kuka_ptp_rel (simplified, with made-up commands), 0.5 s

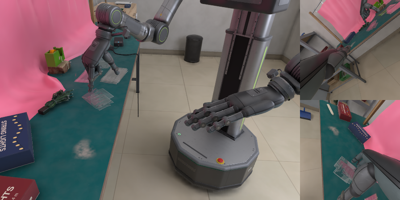R joints 38 2 81 2 -94 8, 724 -172 839, -24 -1 -97, 97 4 -24, 83, tips 18 -13 147, 18 124 148, 8 52 88, -12 48 78, -26 47 71. L joints 15 29 101 50 -68 -32, 649 336 844, 23 -4 -97, -74 64 -20, 35, tips 66 -123 88, 32 -170 115, 6 -182 121, -21 -172 116, -47 -146 101. Torso joints 764. Camera 1132 518 1232, -59 -61 -52, -73 68 3

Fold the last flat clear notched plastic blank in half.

R: PTP_REL {A1 -0.06, A2 -2.07, A3 -2.36, A4 -2.27, A5 2.32, A6 0.72}
R: GRIP(83.1)
L: PTP_REL {A1 -0.01, A2 0.02, A3 -0.03, A4 0.05, A5 0.04, A6 -0.02}
L: GRIP(34.7)
